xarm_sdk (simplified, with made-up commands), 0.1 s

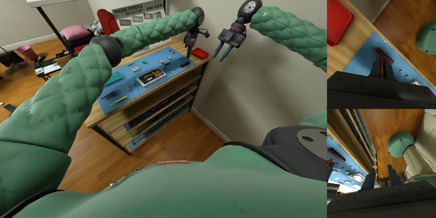R 614 -456 157, -20 46 -86, -91 -41 0, 34. L 798 -367 78, 0 0 -100, -81 59 0, 12. Base. Camera 131 -25 506, 54 -13 -83, -24 -97 0
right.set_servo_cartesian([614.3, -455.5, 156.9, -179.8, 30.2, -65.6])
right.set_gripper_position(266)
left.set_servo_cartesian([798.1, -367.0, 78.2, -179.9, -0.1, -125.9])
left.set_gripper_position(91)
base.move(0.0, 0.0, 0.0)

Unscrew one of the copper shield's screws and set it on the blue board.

left.set_servo_cartesian([797.8, -366.8, 80.2, -179.9, -0.1, -125.9])
left.set_gripper_position(2)
base.move(0.1, -0.1, 0.0)
